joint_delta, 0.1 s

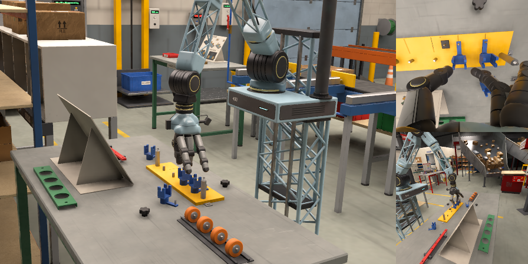R joints -23 34 1 122 -1 24 -61, 557 220 100, 0 1 -100, 9 100 1, 40, tips 0 -33 176, 30 124 158, 0 31 178, -30 124 158. Torso joints 607. Base. Camera 1297 1668 645, -47 -85 -26, -88 47 3

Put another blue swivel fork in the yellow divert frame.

R452517453442558543646507t500496500i500501500m500504500r500501500
